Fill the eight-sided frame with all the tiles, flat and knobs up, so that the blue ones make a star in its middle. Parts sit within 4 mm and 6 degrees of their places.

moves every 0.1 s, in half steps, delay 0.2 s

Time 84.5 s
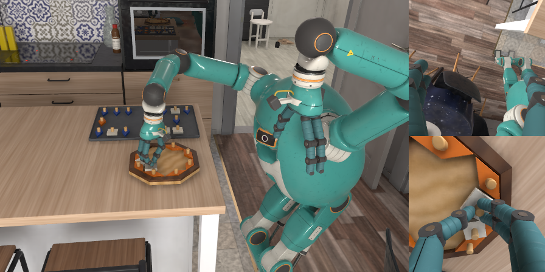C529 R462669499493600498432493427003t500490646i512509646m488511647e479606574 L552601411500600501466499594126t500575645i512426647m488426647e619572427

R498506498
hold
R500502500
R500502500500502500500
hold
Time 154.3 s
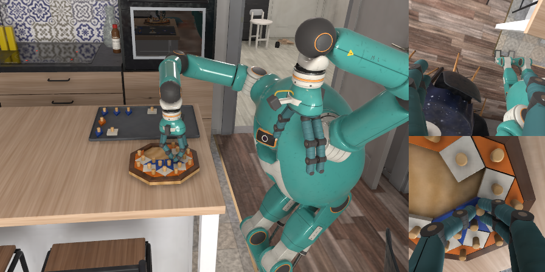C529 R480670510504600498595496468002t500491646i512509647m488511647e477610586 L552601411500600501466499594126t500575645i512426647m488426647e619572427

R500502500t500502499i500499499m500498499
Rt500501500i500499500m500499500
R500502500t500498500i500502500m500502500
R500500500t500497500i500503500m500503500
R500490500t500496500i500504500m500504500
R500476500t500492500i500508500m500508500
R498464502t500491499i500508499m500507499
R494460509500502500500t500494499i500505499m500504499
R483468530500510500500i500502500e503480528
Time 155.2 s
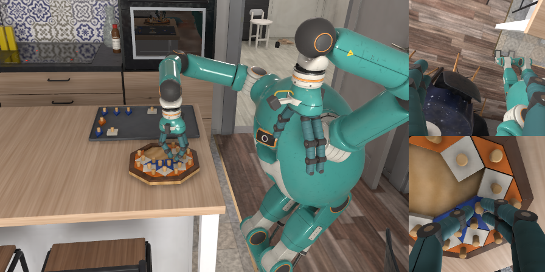C529 R480667510504600498595496468015t500484647i512516647m488517647e478608586 L552601411500600501466499594126t500575645i512426647m488426647e619572427

R470482555502516500500e506486552
R458494576500522500500e508492570
R452500589500528500500
R449498594500530500500
R447500594500530500500
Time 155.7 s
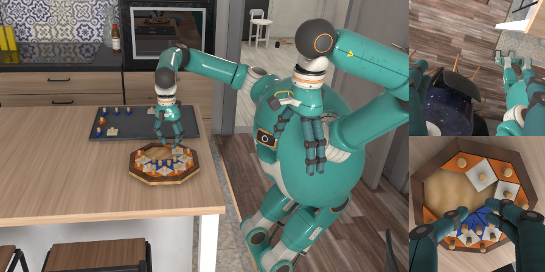C529 R472661523503600498589496455022t500480646i512519647m488519647e480605602 L552601410500600501466499594126t500575645i512426647m488426647e619573427

R447500594500528500500
R447500594500528500500e526500568
R447500594502530500500e529496564
R449500594502530500500e527498554
R449502594500528500500
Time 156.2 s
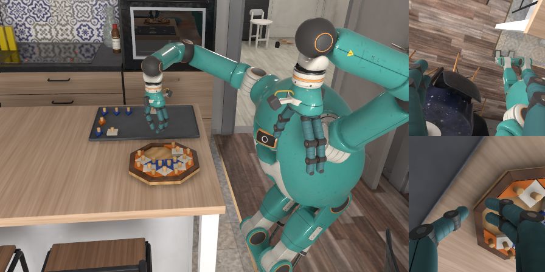C529 R458661550503600496573496432022t500480646i512519647m488519647e486606622 L552601411500600501466499594126t500575645i512426647m488426647e619572427

R447502594500528500500
R447500594500530500500
R449500594500530500500
R449498594500528500500
R447500594500528500500
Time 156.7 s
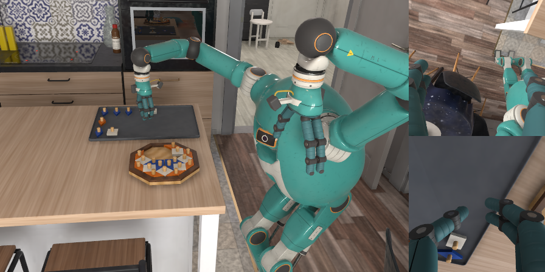C529 R443661576502600496550495414022t500480646i512519647m488519647e493608634 L552601411500600501466499594126t500575645i512426647m488426647e619572427

R447500592500530500500e511500512
R447502592500530500500e505498505
R450504589500528502500
R455512582502526502500
R462518567502520500500
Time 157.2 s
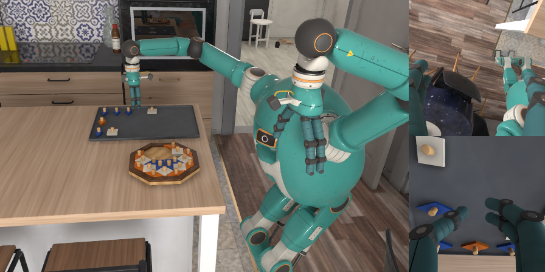C529 R429661602501600494525494403022t500480646i512519647m488519647e495609637 L552601411500600501466499594126t500575645i512426647m488426647e619572427

R471522549500514500500
R483518530500510502500
R492514514
R497506505
R498502500500500500500
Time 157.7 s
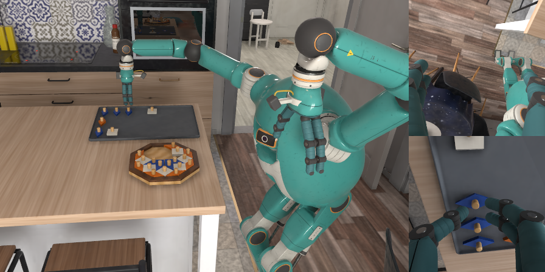C529 R421666616500600495510495401022t500480646i512519647m488519647e494612636 L552601411500600501466499594126t500575645i512426647m488426647e619572427

hold
hold
R502512498t500505500i500495500m500496500
R502522498t500506500i500494500m500495500
R500524498t500506500i500494500
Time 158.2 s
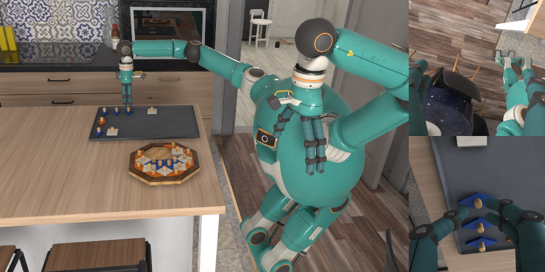C529 R421667617500600495510495401022t500480646i512519647m488519646e494612636 L552601411500600501466499594126t500575645i512426647m488426647e619572427

R498522498t500506500i500494500m500495500
R500518498t500506500i500494500m500495500
R500512500500498500500t500506500i500494500m500495500
Rt500501500i500494500m500498500
R500502500t500502499i500498499m500498499
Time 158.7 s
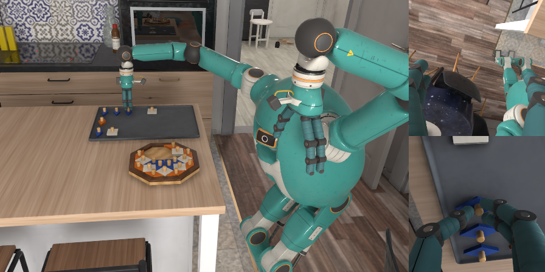C529 R421672616500600495510495401005t500489646i512510647m488513647e493614637 L552601411500600501466499594126t500575645i512426647m488426647e619572427

hold
Rt500505498i500499499m500497499
R500498500
R500484500t500504499
R500468500
